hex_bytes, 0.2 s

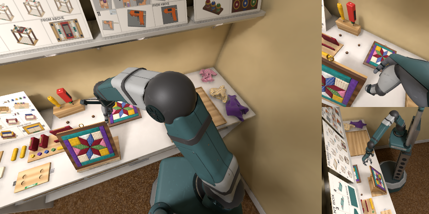R -287 609 340, -14 88 -46, -17 44 88, 26, tips 15 18 124, 15 75 126, 6 43 74. Base. Head 9 56. Camera 864, 0 83 56, 100 0 0

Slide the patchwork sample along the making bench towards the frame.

8387E685D80F7EE7DDBCF8008008008007ED7FA800800800800800800800800
